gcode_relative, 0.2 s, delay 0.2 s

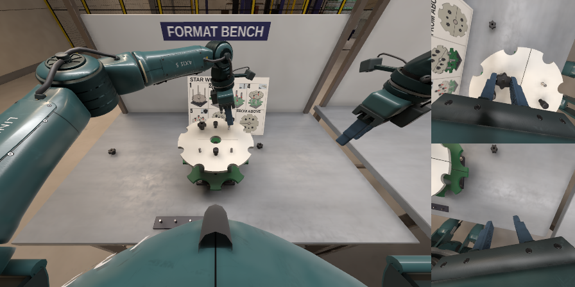R 372 -331 307, 11 6 -99, 42 -91 0, 43. L 545 -52 238, 0 -21 -98, -100 -1 0, 28. Base. Head 0 45. Camera 111 0 544, 71 0 -71, 0 -100 0

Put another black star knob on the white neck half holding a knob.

T2 G91 G1 X0.2 Y0.1 Z-1.2 A0.0 B0.0 C0.0 S0.0
